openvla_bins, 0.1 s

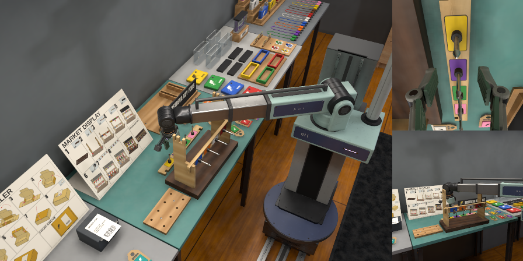R -105 84 1774, 8 61 78, -87 -33 35, 54. Base. Camera 2148, 0 -73 -68

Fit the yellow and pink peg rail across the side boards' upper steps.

128 135 134 128 128 128 144 128 128 128
